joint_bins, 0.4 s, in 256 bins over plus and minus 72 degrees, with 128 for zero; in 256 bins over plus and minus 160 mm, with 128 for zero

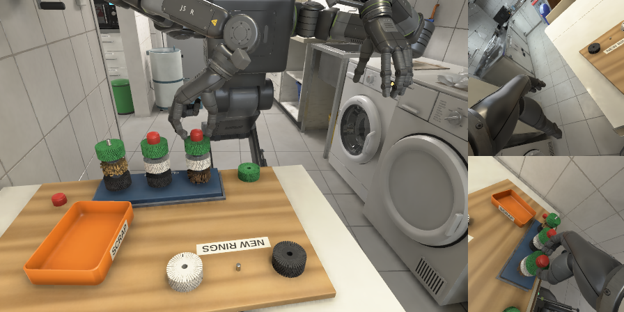R joints 115 29 -118 100 92 -104 159, 464 -221 167, 0 0 -100, -7 -100 0, 38, tips 15 21 125, 24 73 125, 6 73 125, -10 41 66, -21 39 59. L joints 82 47 -58 119 59 -99 60, 481 184 259, 0 0 -100, -100 0 0, 96, tips 15 12 123, 21 -106 124, 4 -106 125, -13 -107 122, -28 -104 102. Torso joints 251. Base. Camera 1025 -252 421, -85 18 -49, 20 98 1

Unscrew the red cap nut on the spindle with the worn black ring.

129 129 128 131 124 129 123 44 128 135 128 128 120 128 128 120 128 128 128 128 128 128 128 128 128 128 128 128 128 128 255 128 128 128 128 128 128 128 128 128 128 128 128 128 128 128 128 128 128 128
